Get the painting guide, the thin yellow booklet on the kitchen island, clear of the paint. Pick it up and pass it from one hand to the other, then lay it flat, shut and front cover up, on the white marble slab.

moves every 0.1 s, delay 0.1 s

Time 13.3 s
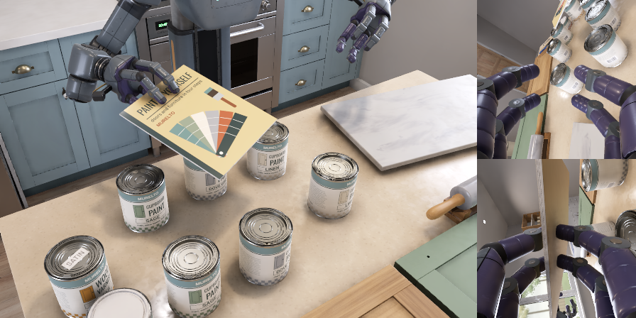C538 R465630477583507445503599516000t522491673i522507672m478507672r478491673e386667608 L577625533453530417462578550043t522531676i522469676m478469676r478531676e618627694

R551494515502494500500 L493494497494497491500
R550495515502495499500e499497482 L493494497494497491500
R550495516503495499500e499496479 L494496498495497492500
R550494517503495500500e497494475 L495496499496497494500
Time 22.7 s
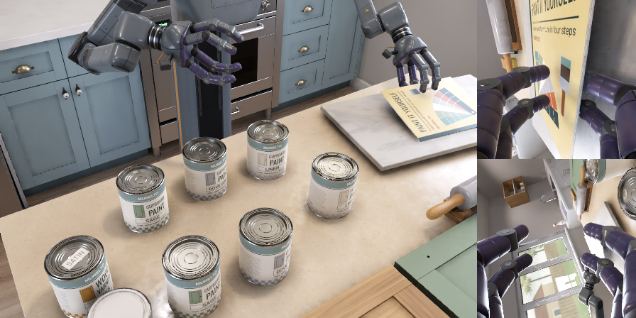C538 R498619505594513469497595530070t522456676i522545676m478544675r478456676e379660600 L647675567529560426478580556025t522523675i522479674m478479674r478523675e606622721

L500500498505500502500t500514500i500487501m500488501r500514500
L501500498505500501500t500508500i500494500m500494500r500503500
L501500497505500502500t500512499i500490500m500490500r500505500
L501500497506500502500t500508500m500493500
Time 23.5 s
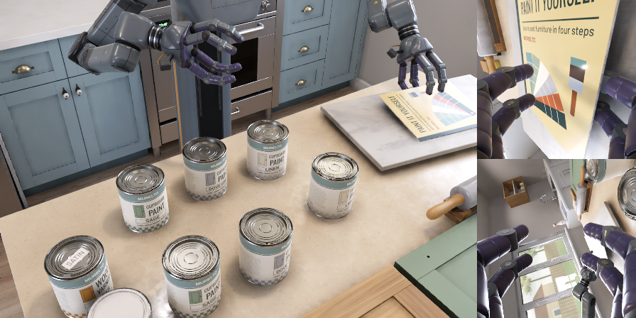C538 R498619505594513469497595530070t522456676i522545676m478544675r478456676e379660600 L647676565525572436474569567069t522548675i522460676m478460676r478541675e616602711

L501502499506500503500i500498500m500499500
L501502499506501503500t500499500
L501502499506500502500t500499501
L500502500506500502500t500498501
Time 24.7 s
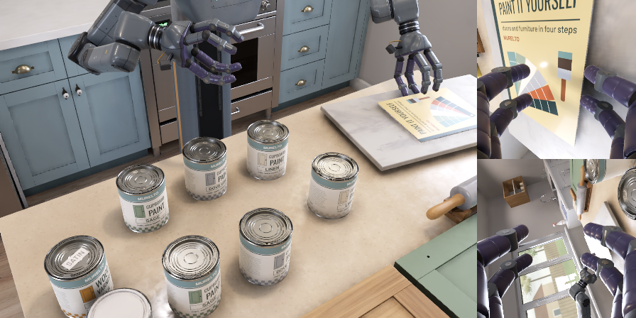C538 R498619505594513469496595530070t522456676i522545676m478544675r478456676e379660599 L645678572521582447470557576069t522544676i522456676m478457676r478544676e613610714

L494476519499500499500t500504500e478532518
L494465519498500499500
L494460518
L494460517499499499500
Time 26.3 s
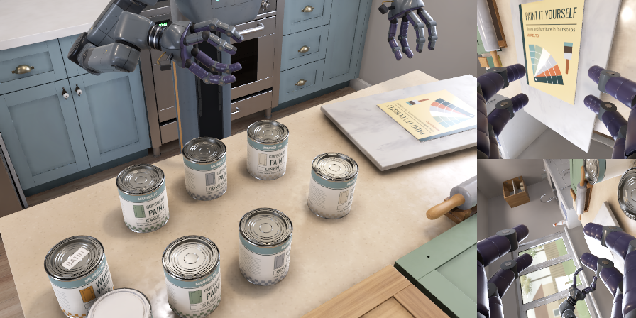C538 R498619505594513469497595530070t522456676i522545676m478544675r478456676e379661599 L639651587522579443472561574079t522549676i522451676m478451676r478550676e597633724

hold
hold
hold
hold
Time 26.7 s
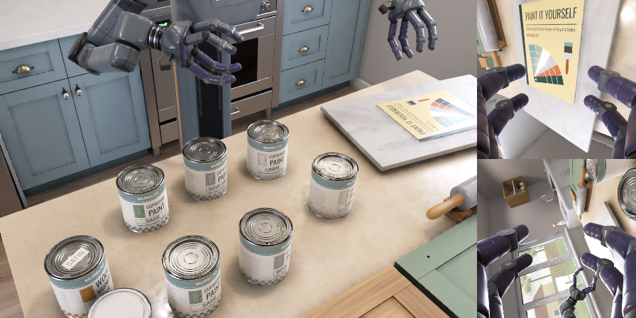C538 R498619505594513469497595530070t522456676i522545676m478544675r478456676e379661599 L639651587522579443472561574079t522549676i522451676m478451676r478550676e597633724

done
